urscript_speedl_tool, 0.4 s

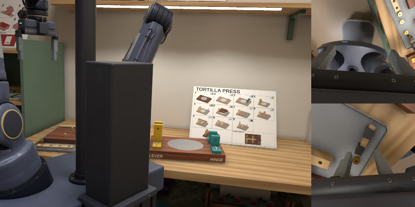R -131 338 1211, 0 100 0, 50 0 -87, 45. L -404 32 1007, 0 100 0, 64 0 77, 110. Base. Camera 436, 1 17 98, 100 -4 0

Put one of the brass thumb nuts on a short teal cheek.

speedl(in_tool([-0.117, -0.058, 0.047, 0.01, 0.02, -0.50]), a=5) # right
rq_move(152) # right
speedl(in_tool([0.001, -0.002, 0.000, 0.00, 0.00, 0.00]), a=5) # left
rq_move(0) # left
set_base([0.000, 0.000, 0.000])
